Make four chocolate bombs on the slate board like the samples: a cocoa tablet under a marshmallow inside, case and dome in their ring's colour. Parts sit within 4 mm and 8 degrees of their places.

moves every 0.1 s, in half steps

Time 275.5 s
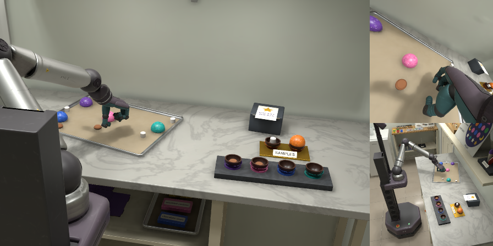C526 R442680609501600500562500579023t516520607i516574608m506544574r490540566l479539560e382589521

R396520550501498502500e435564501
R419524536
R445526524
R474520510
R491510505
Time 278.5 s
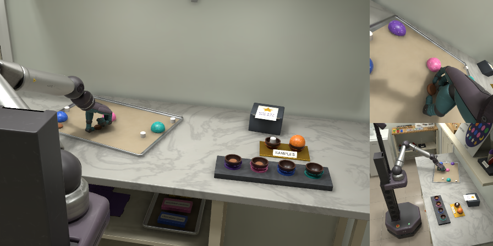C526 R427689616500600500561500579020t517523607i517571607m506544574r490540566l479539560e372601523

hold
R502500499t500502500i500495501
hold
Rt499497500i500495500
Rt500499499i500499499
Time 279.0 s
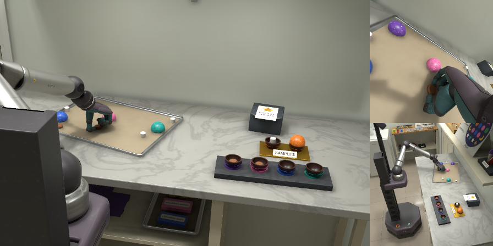C526 R428689616500600500561500579016t517525607i517566608m506544574r490540566l479539560e372601523

Rt500501499i500499499m500500498r500500498l500500498
R499498498t500504499i500499499m500500497r500500497l501500497
R501490497m500500497
R507478496i500498500m500500497r500500497l501501498
R516464491r500501498l500501498
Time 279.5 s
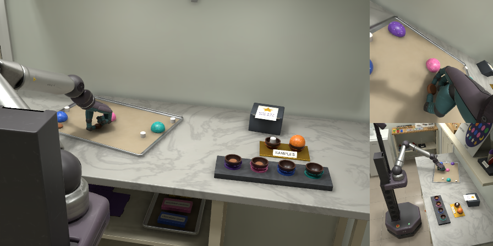C526 R428687616500600500561500579014t517526606i517566608m506544570r490540562l479539556e372600522

R540460481m500500498
R573464466t501501500r500501499
R605470454500502500500e558444503
R619476446500504500500
R625480444
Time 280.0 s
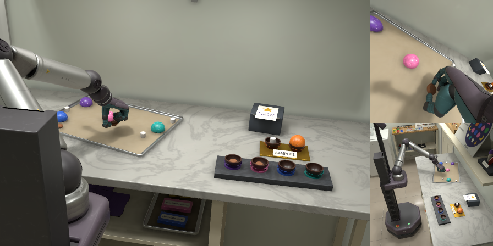C526 R446680608500600500562500578014t518526607i517566608m506544568r490541561l479540555e382590522

R626482441500504500500
R631482442500504500500
R629482443500506500500e595452502
R629482443e594460500
R628484441500504500500
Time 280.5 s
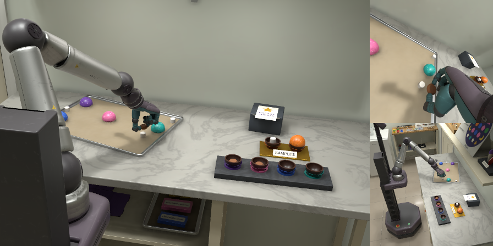C526 R475677596500600500565500576014t518526607i517566608m506544568r490541561l479540555e403577522

R628484441500504500500
R629484443500504500500
R629484443500504500500
R629484443500504500500e585488498
R629486443501506497500e580496502
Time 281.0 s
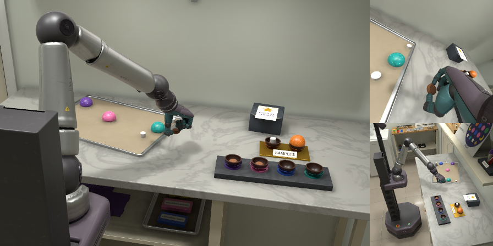C526 R503674583500600500567501574014t518526607i517566608m506544568r490541561l479540555e425572521

R629486443e579502504
R629488443500504500500
R628488441500504500500
R628490441500504500500
R626492441502506499500
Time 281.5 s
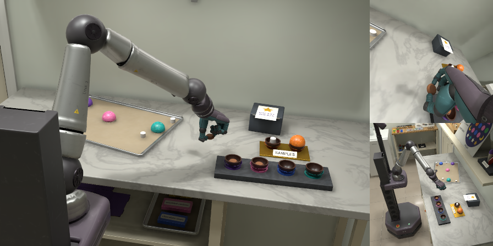C526 R529671572500600500569500572014t518526607i517566608m506544568r490541561l479540555e443573522

R627492443e582530514
R627494443500504500500
R627496443500504500500
R628498441
R628502441502506499500
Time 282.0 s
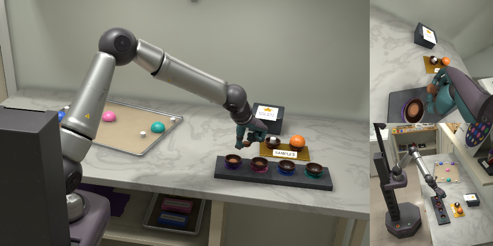C526 R557670560499600500572500570014t518526607i517566608m506544568r490541561l479540555e462581525

R626504441
R623508444499504498500e595560495
R615512447499504498500e591564490
R595520455e578560488
R566528469e559548488
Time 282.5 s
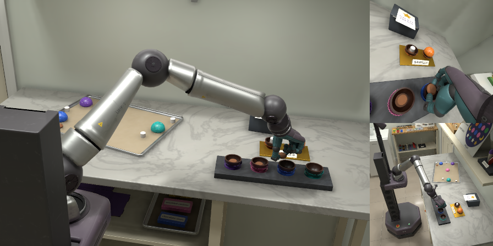C526 R586674548500600500574501568014t518526607i517566608m506544568r490541561l479540555e482594523

R536524482502502499500
R514514491
Rt499501499i501497499
hold
hold
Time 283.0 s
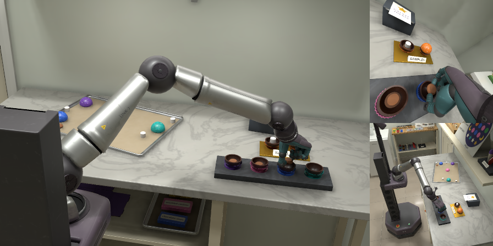C526 R589676546500600500574500567014t517526606i518566608m506544568r490541561l479540555e487598522

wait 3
R496496499
hold
R496496499
hold
hold
R497502499
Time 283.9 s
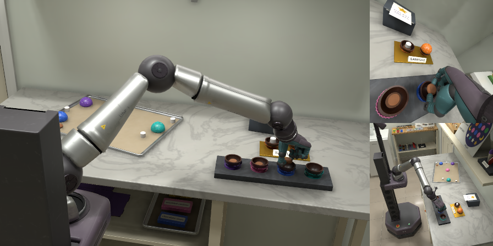C526 R589676547500600500574500567014t517526606i518566608m506544568r490541561l479540555e487597522

R497506499
R497508499
R499506498
hold
hold
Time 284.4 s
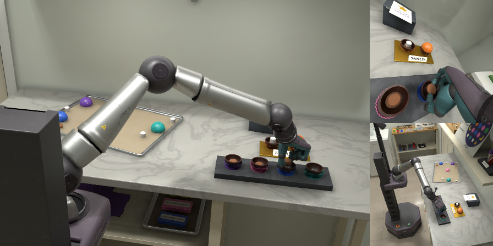C526 R589678547500600500574500567014t517526606i518566608m506544568r490541561l479540555e487598522

R497500499
hold
hold
R497496499
Rt500501500i500499500
R497492499t500499500i500501500
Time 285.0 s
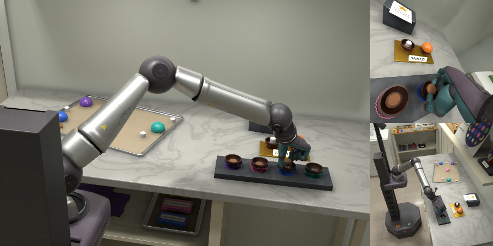C526 R589678547500600500574500567014t517526607i518567608m506544568r490541561l479540555e487598522

R497490499t500496501i500503500
R497484499t499494500i499505500
R494478500t499494500i499507500m500500503r500500502l500500502
R473472508500496500500t500497499i499504499m500500504r500499503
R445468517500490500500m500500504
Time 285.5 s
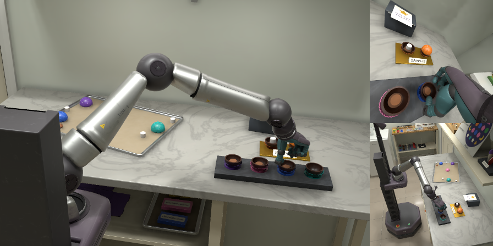C526 R586674547500600500573500568024t516520606i517573608m506543572r490540563l478540557e485596522

R411470530500480500500m500500503r500500502l500500502
R388474537500474500500r500500502e429438499
R377480541500472500500r500500502e424440497
R373486544500472500500e424444492
R373490544500470500500l501499501e427448487
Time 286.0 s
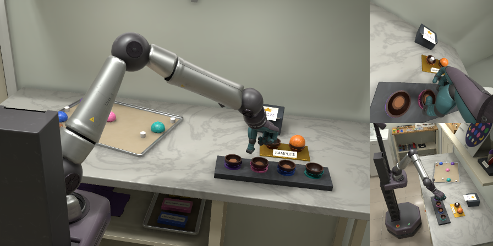C526 R562670556500600500559499581024t517520606i517573607m506543574r490540566l478540559e470583521

R373492542501470502500
R373494542501470502500
R373496542501470502500
R373498542498470501500
R373500544498470501500
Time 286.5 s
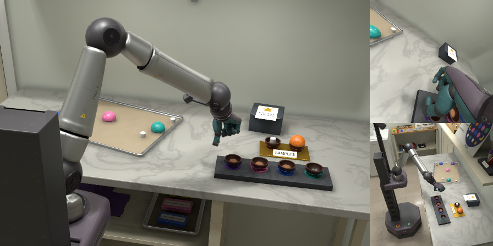C526 R534669566500600500539500592024t517520606i517573607m506543574r490540566l479539559e456573516

R373500544500470500500e445472478
R373502544501470502500e449476478
R373502542501472502500e451478478
R375504542500472500500
R373504542500470500500
